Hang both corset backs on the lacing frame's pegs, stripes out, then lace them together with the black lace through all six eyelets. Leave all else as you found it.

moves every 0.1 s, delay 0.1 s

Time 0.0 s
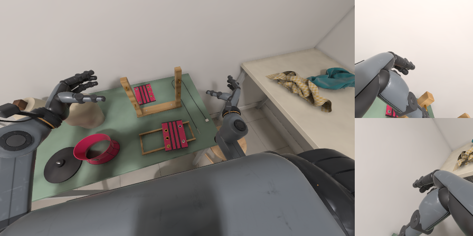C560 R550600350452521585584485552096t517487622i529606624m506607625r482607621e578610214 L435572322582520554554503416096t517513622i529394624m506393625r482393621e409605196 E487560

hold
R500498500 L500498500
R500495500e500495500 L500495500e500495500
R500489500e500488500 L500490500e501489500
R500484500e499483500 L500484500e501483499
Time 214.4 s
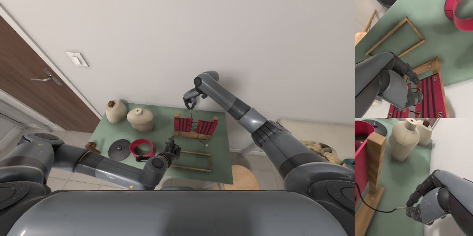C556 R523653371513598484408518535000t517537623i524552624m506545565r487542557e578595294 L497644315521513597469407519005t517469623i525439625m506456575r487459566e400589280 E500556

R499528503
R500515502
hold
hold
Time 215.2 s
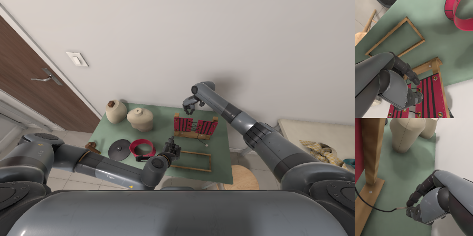C556 R523664373513598485408518535000t517537623i524552624m506545565r487542557e575597294 L497644315521513597469407519005t517469623i525439625m506456575r487459566e400589280 E500556

hold
hold
hold
hold
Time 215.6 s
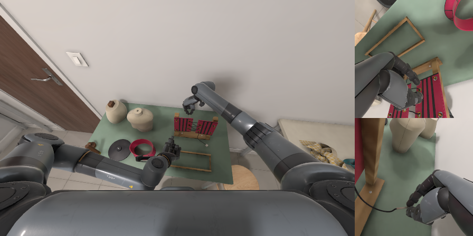C556 R523664373513598485408518535000t517537623i524552624m506545565r487542557e575597294 L497644315521513597469407519005t517469623i525439625m506456575r487459566e400589280 E500556

hold
R499511500
R499522500
R499530500500500501500
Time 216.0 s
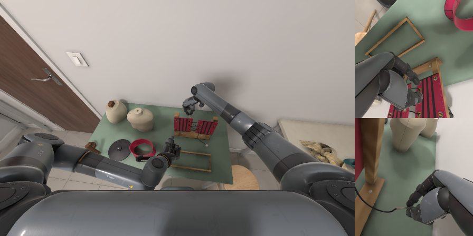C556 R523669373513598485408518535000t517537623i524552624m506545565r487542557e573597295 L497644315521513597469407519005t517469623i525439625m506456575r487459566e400589280 E500556

R499533500
R499533499
R500530499
R500523499
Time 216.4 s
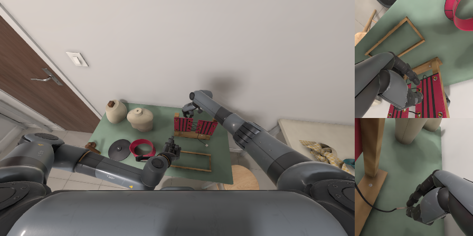C556 R523683372512598484408517535000t517537623i524552624m506545565r487542557e564597296 L497644315521513597469407519005t517469623i525439625m506456575r487459566e400589280 E500556

R499517499
R499514500
R500512500
R500507500
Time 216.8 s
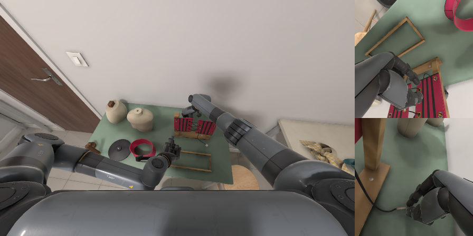C556 R523689372512598485408517535000t517537623i524552624m506545565r487542557e556595298 L497644315521513597469407519005t517469623i525439625m506456575r487459566e400589280 E500556

hold
hold
hold
hold
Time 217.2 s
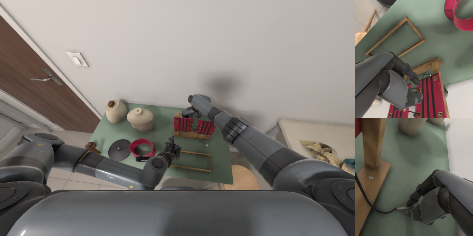C556 R523690372512598485408517535000t517537623i524552624m506545565r487542557e555594299 L497644315521513597469407519005t517469623i525439625m506456575r487459566e400589280 E500556

hold
hold
hold
hold
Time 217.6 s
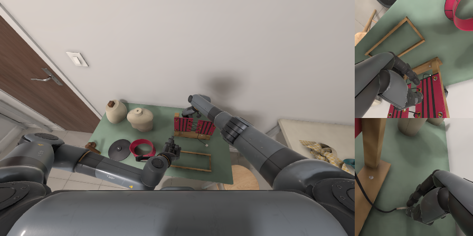C556 R523690372513598485408517535000t517537623i524552624m506545565r487542557e555594299 L497644315521513597469407519005t517469623i525439625m506456575r487459566e400589280 E500556

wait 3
Rt501504499i500497499
Rt500501500i500499500
Rt500499500i500501500
Rt500498500i500501500
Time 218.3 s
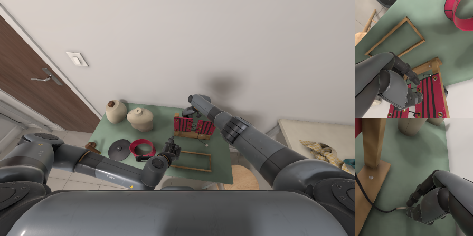C556 R523690372513598485408517535000t517537624i524553625m506545565r487542557e555594299 L497644315521513597469407519005t517469623i525439625m506456575r487459566e400589280 E500556

Rt500497500i500502500
Rt500497500i500503500
Rt500492500i501509500m500499503r500499503
Rt500491500i501512500m500500506r500499505
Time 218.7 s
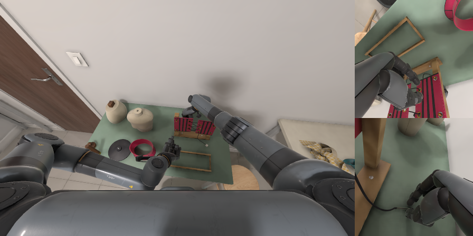C556 R523690372513598485408517535001t517532624i524557625m506544565r487542558e555594299 L497644315521513597469407519005t517469623i525439625m506456575r487459566e400589280 E500556

Rt500493500m500500506r500499505
Rm500500506r500499505
Ri500502500m500500505r500499504
Ri500501500r500500503
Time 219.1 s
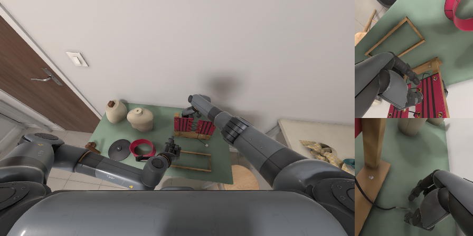C556 R523690372513598485408517535013t517526623i525566625m506544573r487540565e555594299 L497644315521513597469407519005t517469623i525439625m506456575r487459566e400589280 E500556

Rr500500502
hold
hold
hold
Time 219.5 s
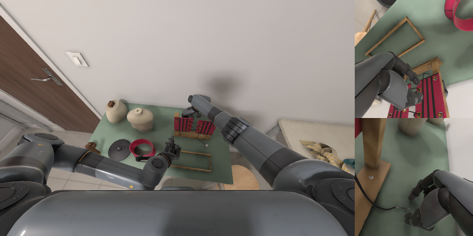C556 R523690372513598485408517535013t516525624i525567625m506544575r487540566e555594299 L497644315521513597469407519005t517469623i525439625m506456575r487459566e400589280 E500556

R500496501
R501488503
R502481503
R502476503
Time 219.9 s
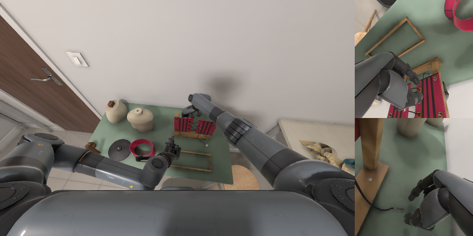C556 R523685373513598485408517535013t517525624i525567625m506544575r487540566e560596297 L497644315521513597469407519005t517469623i525439625m506456575r487459566e401589280 E500556

R502469502
R503460501
R504453500e532497496
R504450500
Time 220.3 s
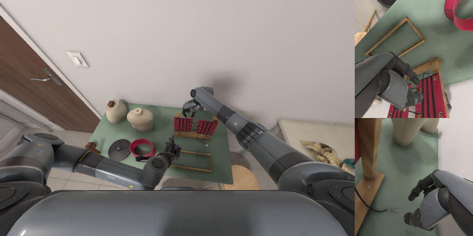C556 R524669374513598485408517535014t517525624i525567625m506544575r487540566e573597295 L497644315521513597469407519005t517469623i525439625m506456575r487459566e400589280 E500556

R504449500
R504449500
R504450500
R505449500
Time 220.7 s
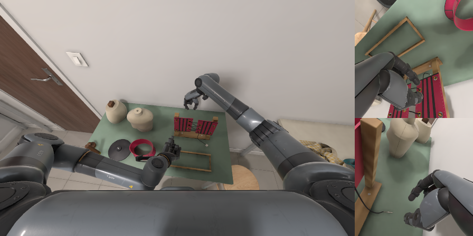C556 R526647374512598485408517535014t517525624i525567625m506544575r487540566e581593295 L497644315521513597469407519005t517469623i525439625m506456575r487459566e400589280 E500556

R508450500499501500500 L500500500
R515453498499502500500
R523456497499503500500
R529459496499504500500
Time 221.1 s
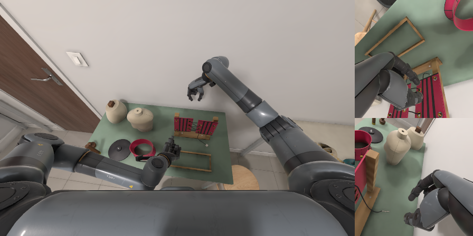C556 R532626373512598485409517538014t517525624i525567625m506544575r487540566e589588295 L497644315521513597469407519005t517469623i525439625m506456575r487459566e401589280 E500556

R531461495500504500500
R532461495500504500500
R532461495499504500500
R531462496499504500500
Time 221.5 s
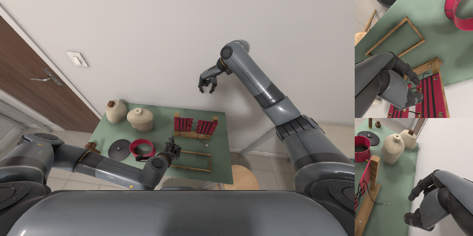C556 R546609371511598484411517543014t517525624i525567625m506544575r487540566e598583293 L497644315521513597469407519005t517469623i525439625m506456575r487459566e400589280 E500556

R527466496499504500500
R521473497499503500500
R514483498500502500500
hold
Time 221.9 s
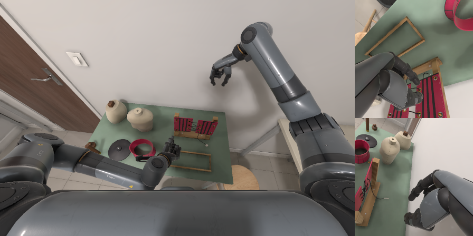C556 R555597370510598484414517547014t517525624i525567625m506544575r487540566e602578291 L497644315521513597469407519005t517469623i525439625m506456575r487459566e400589280 E500556

R501499500
hold
hold
hold
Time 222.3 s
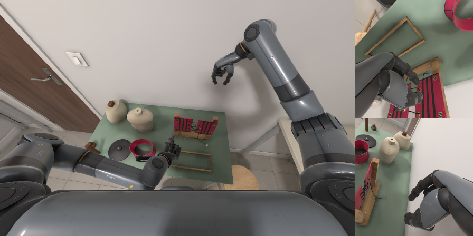C556 R555597369510598484414517548014t517525624i525567625m506544575r487540566e603578291 L497644315521513597469407519005t517469623i525439625m506456575r487459566e400589280 E500556

hold
hold
hold
hold
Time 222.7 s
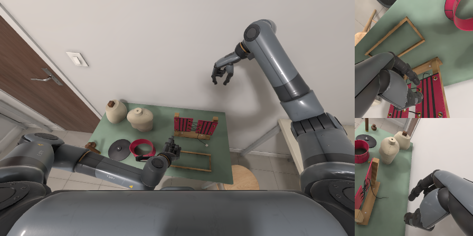C556 R555597369510598484414517548014t517525624i525567625m506544575r487540566e602578291 L497644315521513597469407519005t517469623i525439625m506456575r487459566e400589280 E500556

hold
hold
hold
hold
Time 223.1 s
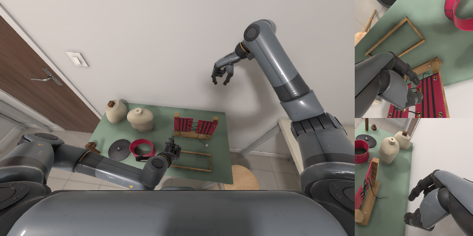C556 R555597369510598484414517548014t517525624i525567625m506544575r487540566e603578291 L497644315521513597469407519005t517469623i525439625m506456575r487459566e400589280 E500556

done
